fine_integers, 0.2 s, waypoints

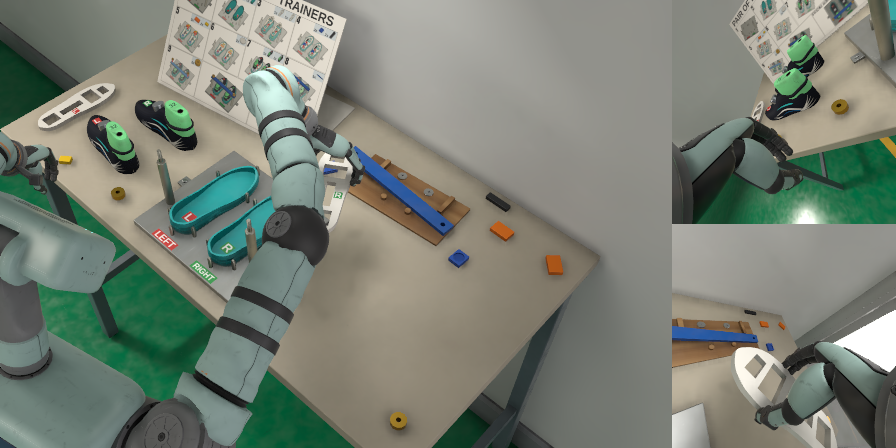R 648 -131 195, 0 -1 -100, 30 -95 1, 59, tips 14 5 104, 17 76 105, 3 76 105. L 447 390 73, 0 0 -100, -95 -30 0, 21, tips 13 -22 104, 17 -56 105, 3 -56 105. Base. Camera -169 -603 1195, 55 32 -77, 50 -87 1
64800,-13147,19492,30987,4798,47,5880,1418,451,10439,1745,7563,10522,334,7619,10514,44750,38962,7314,-25356,18546,-48,2086,1267,-2240,10413,1736,-5555,10517,349,-5617,10510,0,0,0

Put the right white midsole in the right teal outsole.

64778,-13079,19520,30981,4794,41,4387,1491,2004,10337,1712,6604,10534,348,7076,10430,44759,39005,7290,-25365,18556,-65,2096,1282,-2249,10387,1734,-5563,10515,351,-5625,10507,163,4831,-550
